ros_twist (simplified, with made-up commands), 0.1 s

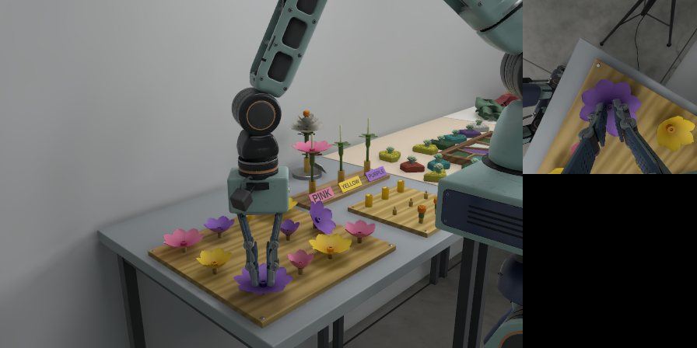R 321 321 41, 0 0 -100, 71 71 0, 13. Base. Camera -254 817 475, 71 -62 -32, -67 -75 -4

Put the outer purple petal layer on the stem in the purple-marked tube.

twist: {linear: {x: 0.000, y: 0.000, z: 0.020}, angular: {x: 0.00, y: 0.00, z: 0.00}}
gripper: {position: 0.009}
cmd_vel: {linear: {x: 0.000, y: 0.000}, angular: {z: 0.00}}
